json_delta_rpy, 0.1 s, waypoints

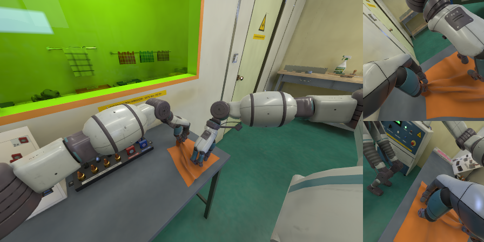R 458 -404 32, 1 0 -100, 0 100 0, 22, tips 22 37 153, 30 79 155, 6 79 155. L 620 -409 61, 0 0 -100, 0 100 0, 0, tips 21 -49 152, 30 -67 154, 6 -66 153. Base. Head -42 32. Camera 230 -60 507, 63 -57 -53, -67 -74 0

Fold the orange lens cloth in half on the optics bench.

{"right": {"position": {"x": 0.6, "y": 3.7, "z": 0.0}, "rotation": {"roll": 0.0, "pitch": -0.2, "yaw": 0.0}, "thumb": {"thumb_x": -0.1, "thumb_y": 0.4, "thumb_z": 0.0}, "index": {"index_x": 0.0, "index_y": -0.1, "index_z": 0.0}, "middle": {"middle_x": 0.0, "middle_y": -0.2, "middle_z": -0.9}}, "left": {"position": {"x": -0.3, "y": 0.7, "z": -0.4}, "rotation": {"roll": -0.1, "pitch": 0.0, "yaw": 0.0}, "thumb": {"thumb_x": 1.0, "thumb_y": -5.0, "thumb_z": -1.9}, "index": {"index_x": -0.6, "index_y": 4.3, "index_z": -1.2}, "middle": {"middle_x": 0.1, "middle_y": 0.8, "middle_z": -0.4}}, "base": {"forward": 0.0, "left": -0.5, "turn_left": 0.0}, "head": {"pan": 0.2, "tilt": 0.0}}
